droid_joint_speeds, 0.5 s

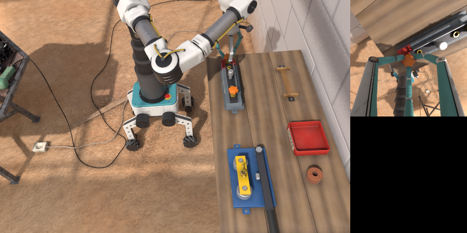R joints 60 68 -47 113 -97 105 8, 434 -309 939, 0 0 -100, -85 -53 0, 28, tips 0 -20 198, 19 10 199, -17 12 199. Torso joints 325. Base. Camera 294 -1316 1865, -8 60 -80, 99 0 -11

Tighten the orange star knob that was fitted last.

[-0.05, -0.02, 0.06, 0.00, -0.02, 0.03, 1.61, 0.82, 0.000, 0.000, 0.000, -0.001, 0.002, 0.000, 0.000, 0.000, 0.000, 0.000, 0.000, 0.000, 0.000]
